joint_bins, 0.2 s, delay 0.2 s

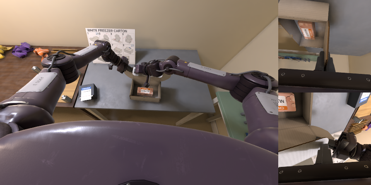R joints 65 29 -90 91 -29 -20 122, 559 68 247, 43 57 -70, -28 82 49, 0. L joints 67 20 -92 34 -55 43 18, 609 95 181, -2 -75 -67, 100 -1 -2, 2. Torso joints 918. Base. Camera 119 7 809, 45 4 -89, 9 -100 0

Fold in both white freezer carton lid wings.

124 120 125 109 135 137 120 0 128 128 128 128 128 128 128 1 128 128 128 128
